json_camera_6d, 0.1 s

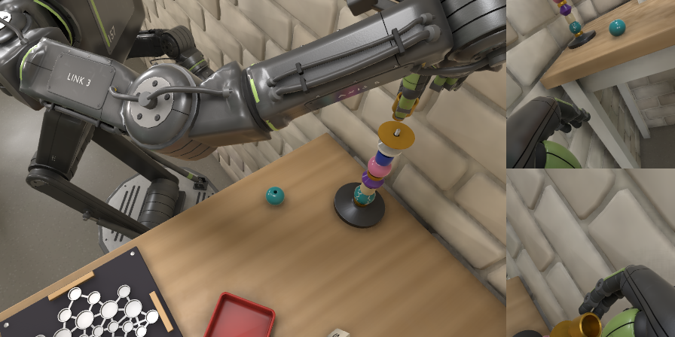R 217 -96 500, -2 57 82, 49 -71 51, 23, tips 15 26 124, 23 64 125, 6 65 125, -10 42 56, -22 42 51. L -84 -120 918, 12 78 61, -82 -27 50, 96, tips 15 12 123, 21 -106 124, 4 -106 125, -13 -107 122, -28 -104 102. Base. Camera 1553, 1 -56 -83
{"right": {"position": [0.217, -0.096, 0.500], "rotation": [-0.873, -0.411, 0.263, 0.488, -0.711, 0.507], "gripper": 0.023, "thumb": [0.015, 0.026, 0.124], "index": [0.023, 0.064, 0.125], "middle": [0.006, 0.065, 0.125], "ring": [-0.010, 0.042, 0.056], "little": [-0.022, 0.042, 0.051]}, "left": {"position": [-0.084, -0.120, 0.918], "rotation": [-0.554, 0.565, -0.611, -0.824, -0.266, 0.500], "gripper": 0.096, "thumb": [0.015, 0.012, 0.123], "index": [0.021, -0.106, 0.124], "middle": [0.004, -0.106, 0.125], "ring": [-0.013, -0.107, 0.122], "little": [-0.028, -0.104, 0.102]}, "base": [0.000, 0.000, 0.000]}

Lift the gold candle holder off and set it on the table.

{"right": {"position": [0.200, -0.118, 0.512], "rotation": [-0.836, -0.462, 0.297, 0.549, -0.680, 0.486], "gripper": 0.008, "thumb": [0.016, 0.034, 0.123], "index": [0.023, 0.059, 0.124], "middle": [0.006, 0.061, 0.124], "ring": [-0.010, 0.042, 0.057], "little": [-0.021, 0.041, 0.051]}, "left": {"position": [-0.084, -0.120, 0.918], "rotation": [-0.554, 0.566, -0.611, -0.824, -0.265, 0.501], "gripper": 0.096, "thumb": [0.015, 0.012, 0.123], "index": [0.021, -0.106, 0.124], "middle": [0.004, -0.106, 0.125], "ring": [-0.013, -0.107, 0.122], "little": [-0.028, -0.104, 0.102]}, "base": [0.000, 0.000, 0.000]}
